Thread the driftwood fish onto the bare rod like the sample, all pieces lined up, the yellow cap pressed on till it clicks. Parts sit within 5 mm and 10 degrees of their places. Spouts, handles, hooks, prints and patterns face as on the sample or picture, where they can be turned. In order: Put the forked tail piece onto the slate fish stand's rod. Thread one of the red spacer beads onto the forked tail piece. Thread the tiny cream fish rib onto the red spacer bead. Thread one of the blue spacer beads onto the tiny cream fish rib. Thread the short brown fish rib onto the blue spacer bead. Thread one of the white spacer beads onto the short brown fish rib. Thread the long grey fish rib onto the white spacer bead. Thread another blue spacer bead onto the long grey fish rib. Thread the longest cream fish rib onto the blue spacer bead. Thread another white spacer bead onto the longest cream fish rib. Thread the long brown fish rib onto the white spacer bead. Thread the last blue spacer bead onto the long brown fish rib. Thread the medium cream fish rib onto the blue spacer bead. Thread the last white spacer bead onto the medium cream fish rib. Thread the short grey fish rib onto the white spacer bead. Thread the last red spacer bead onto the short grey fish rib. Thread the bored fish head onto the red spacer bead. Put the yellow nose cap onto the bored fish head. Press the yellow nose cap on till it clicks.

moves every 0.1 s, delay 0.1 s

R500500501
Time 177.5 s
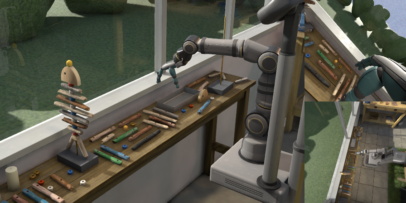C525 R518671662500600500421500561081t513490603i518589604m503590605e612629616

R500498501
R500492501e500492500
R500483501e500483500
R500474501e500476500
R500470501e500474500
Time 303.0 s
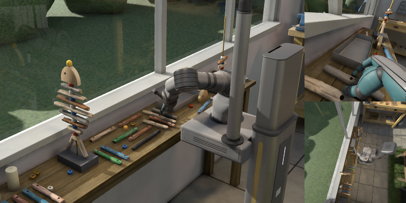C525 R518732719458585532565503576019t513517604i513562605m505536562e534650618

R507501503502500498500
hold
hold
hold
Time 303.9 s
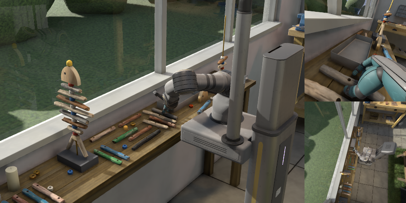C525 R519735720460585534565500576019t513517604i513562605m505536562e532653619

hold
hold
R500500501t500502500i500497500
Rt500505500i500495500
hold
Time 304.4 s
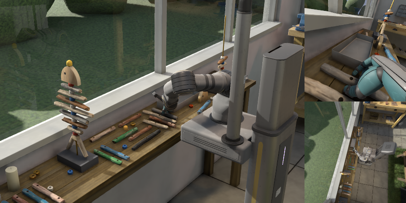C525 R519736721460585534565500576017t513518604i513560605m505536562e531653619

Rt500504500i500495500
Rt500504500i500495500
Ri500495500
Rt500501500i500498500
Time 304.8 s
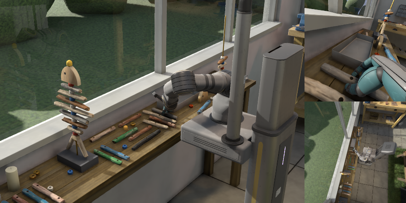C525 R519736721460585534565500576010t513523605i513555606m505536562e531653619

Rt500505499i501494498m500500499
Rt500510497i501490496m500500497
Rt501512496i502489496
R500498501t501513497i501489497m500500497
R500488501t501512497m500500497
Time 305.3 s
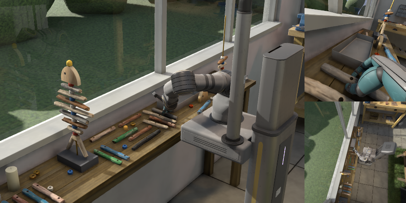C525 R519736721460585534565500576009t513523604i513553605m505537560e531653619

R500476501
R499459500m500500497
R498447500e521493479
R494440497500498500500e524492478
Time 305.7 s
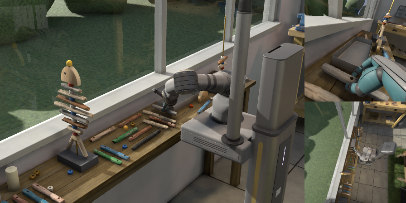C525 R518729721460585534565500576009t513524604i513554605m505537557e534651617

R489439495500495500500i502488496m500500498
R482441496500490500500
R477445498500484500500
R474450502500480500500m500501499
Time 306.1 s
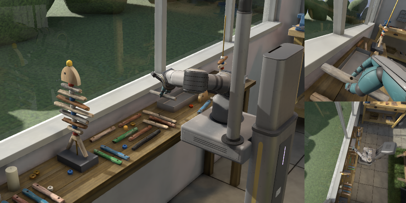C525 R515707719458585532560500580009t513524604i513554605m505537554e543646610

R473453504501478500500
R473455506501478501500
R473455506500478501500
R474458507500480500500
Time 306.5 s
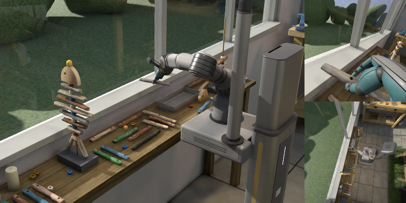C525 R505690719451585520538500592009t513524604i513554605m505538553e549632615

R476462507500481500500
R481470506500485500500
R486478504500489501500
R492488503500494501500
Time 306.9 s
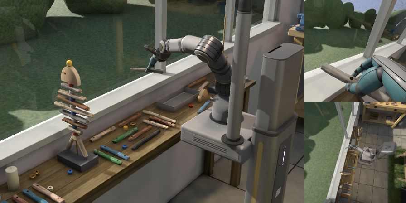C525 R496676721448585508515500599009t513524604i513554605m505538553e555620624

hold
hold
hold
hold
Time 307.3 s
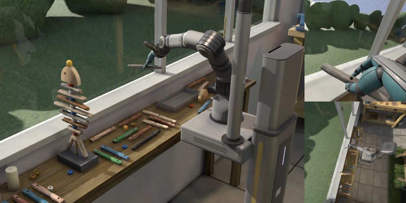C525 R494673721447585505510500599009t513524604i513554605m505538553e557617626

B499498500
B497492500
B494484500
R502499502500500500500 B490475500
B487466500
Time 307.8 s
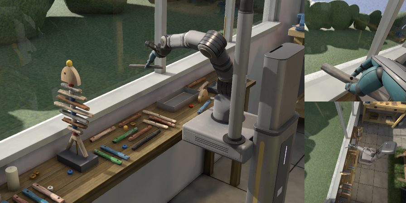C525 R498673724447585505510500599009t513524604i513554605m505538553e562617629

B484459500
B482452500
B480447500
B478442500
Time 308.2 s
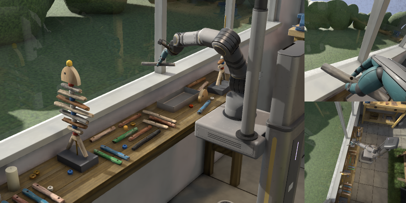C525 R513673732447585505510500599009t513524604i513554605m505538553e575617636

B476438499
B475435499
B475434500
B475433500
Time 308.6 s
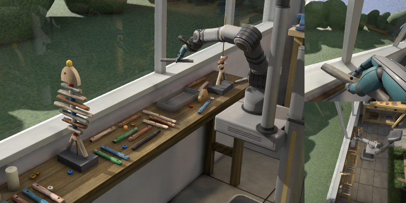C525 R537673745447585506510500599009t513524604i513554605m505538553e599618650

B475434500
B476437500
B477441500
B479445500
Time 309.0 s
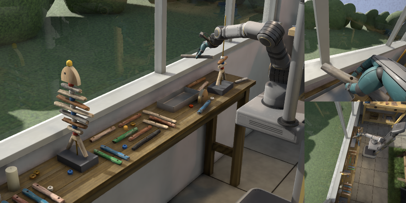C525 R567673761447585505510500599009t513524604i513554605m505538553e631618668

B481450500
B484456500
B486464500
B489472500
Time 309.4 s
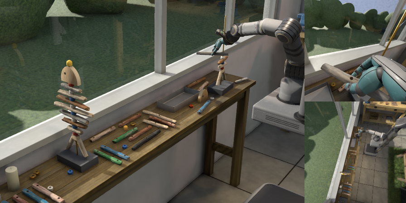C525 R584673771447585505510500599009t513524604i513554605m505538553e646618676

B492480500
B496489500
hold
hold
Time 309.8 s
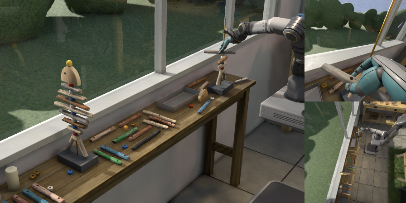C525 R593673776447585505510500599009t513524604i513554605m505538553e654618680

hold
hold
hold
R495492502500496500500
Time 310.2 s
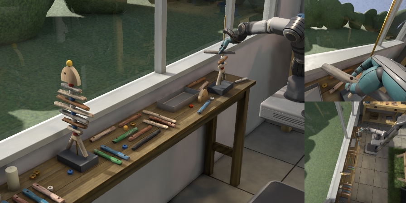C525 R592673776447585506510500599009t513524604i513554605m505538553e654618680

R490484503500492500500
R483473505500487500500
R479465507500483500500
R477459508500480500500
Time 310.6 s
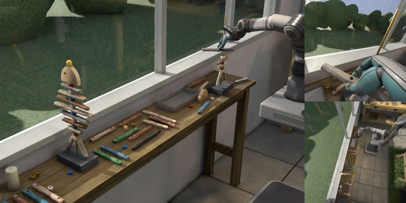C525 R589668776447585501502500600009t513524604i513554605m505538553e656615684

R478456509500479500500
R480455510500479500500
R482454510500479501500
R487453512500478501500
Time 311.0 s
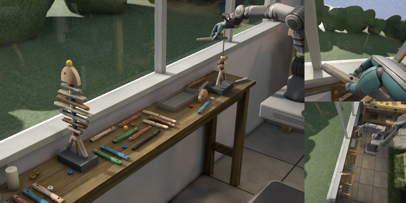C525 R580651779450585486474500597009t513524604i513554605m505538553e662607701

R492451513500478501500
R501451515500479501500
R508454516500479501500
R516460519500479500500
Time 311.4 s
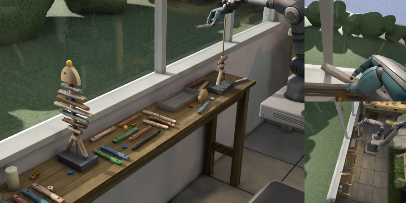C525 R578636782454585475452500588009t513524604i513554605m505538553e662606711

R522466523499479500500
R529477527499479500500
R535487530499479501500
R539499531500482501500
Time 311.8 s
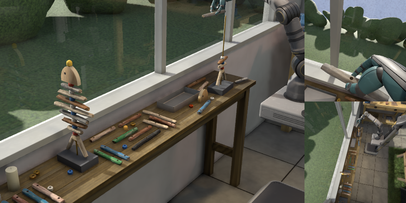C525 R586623790463585463429500570009t513524604i513554605m505538553e655611726

R538506530500486501500
R532510525499491500500t500512497i502489497m500500499
R523510518
R513507510
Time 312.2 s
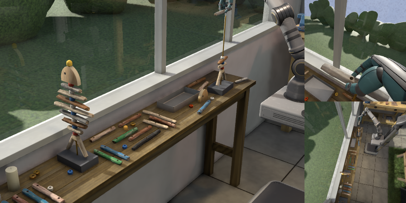C525 R599625799469585457418500557009t513524604i513554605m505538553e655615737

R506503504500500500500
hold
hold
hold
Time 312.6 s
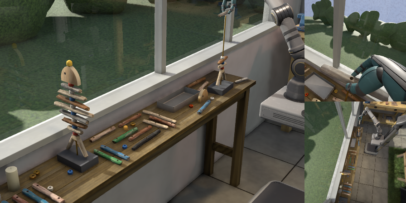C525 R601626801470585456418500557009t512524604i513554605m505538552e656615737

R500502501
R500504501
R500505501
R500505501
R500504501
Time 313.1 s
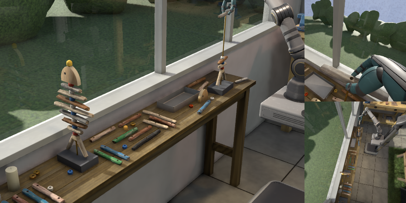C525 R601628801470585456418500557009t512524604i513554605m505538552e656615737

R500504501
R500505500
R500505500
hold
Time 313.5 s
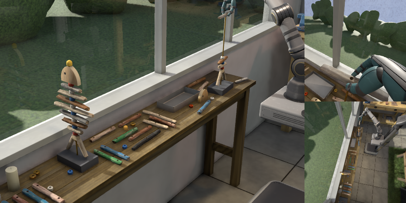C525 R601629801470585456418500557009t512524604i513554605m505538552e656615736

hold
Rt502512496
hold
hold
